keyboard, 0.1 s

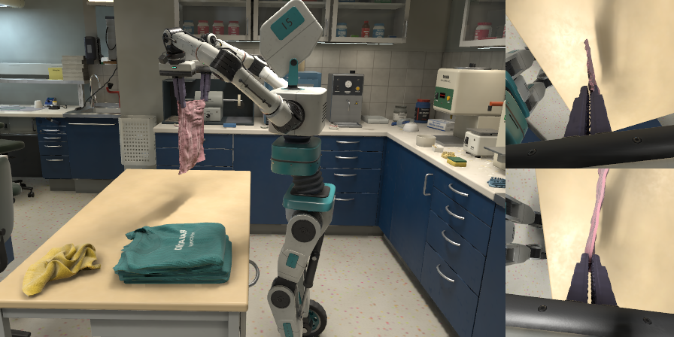R -214 190 1882, -6 97 -23, -97 0 24, 6. L -276 191 1640, 5 98 21, -97 0 25, 3. Base. Camera 1442, 0 26 97, 100 -2 0

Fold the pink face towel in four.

R> z2 L> x3 B 9 0 2.7
